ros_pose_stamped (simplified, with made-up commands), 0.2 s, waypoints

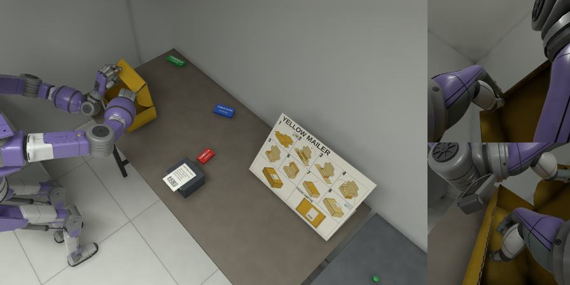R 562 -10 818, 0 -3 -100, 25 97 -3, 50, tips 15 14 124, 21 80 125, 4 79 125, -12 79 122. L 619 74 1004, 99 11 6, 6 0 -100, 1, tips 15 -38 123, 20 -55 127, 4 -54 124, -13 -52 120. Base. Camera 207 -1082 2026, 38 45 -81, 76 -65 0
right_pose: {position: {x: 0.5617, y: -0.0102, z: 0.8184}, orientation: {x: 0.124, y: 0.992, z: -0.015, w: 0.000}}
right_gripper: {position: 0.0502}
right_thumb: {thumb_x: 0.0147, thumb_y: 0.0143, thumb_z: 0.1241}
right_index: {index_x: 0.0210, index_y: 0.0796, index_z: 0.1254}
right_middle: {middle_x: 0.0039, middle_y: 0.0795, middle_z: 0.1253}
right_ring: {ring_x: -0.0123, ring_y: 0.0795, ring_z: 0.1218}
left_pose: {position: {x: 0.6186, y: 0.0739, z: 1.0040}, orientation: {x: -0.512, y: 0.454, z: -0.487, w: 0.542}}
left_gripper: {position: 0.0011}
left_thumb: {thumb_x: 0.0153, thumb_y: -0.0383, thumb_z: 0.1231}
left_index: {index_x: 0.0204, index_y: -0.0546, index_z: 0.1266}
left_middle: {middle_x: 0.0044, middle_y: -0.0541, middle_z: 0.1242}
left_ring: {ring_x: -0.0126, ring_y: -0.0516, ring_z: 0.1205}
base: {forward: 0.0000, left: 0.0000, turn_left: 0.000}

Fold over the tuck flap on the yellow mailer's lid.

right_pose: {position: {x: 0.5600, y: -0.0138, z: 0.8090}, orientation: {x: 0.122, y: 0.992, z: -0.029, w: -0.004}}
right_gripper: {position: 0.0490}
right_thumb: {thumb_x: 0.0148, thumb_y: 0.0148, thumb_z: 0.1240}
right_index: {index_x: 0.0220, index_y: 0.0763, index_z: 0.1245}
right_middle: {middle_x: 0.0036, middle_y: 0.0797, middle_z: 0.1258}
right_ring: {ring_x: -0.0123, ring_y: 0.0796, ring_z: 0.1218}
left_pose: {position: {x: 0.6218, y: 0.0699, z: 0.9947}, orientation: {x: -0.532, y: 0.476, z: -0.467, w: 0.523}}
left_gripper: {position: 0.0000}
left_thumb: {thumb_x: 0.0163, thumb_y: -0.0393, thumb_z: 0.1231}
left_index: {index_x: 0.0224, index_y: -0.0526, index_z: 0.1267}
left_middle: {middle_x: 0.0044, middle_y: -0.0531, middle_z: 0.1242}
left_ring: {ring_x: -0.0122, ring_y: -0.0502, ring_z: 0.1194}
base: {forward: 0.0001, left: -0.0001, turn_left: 0.000}
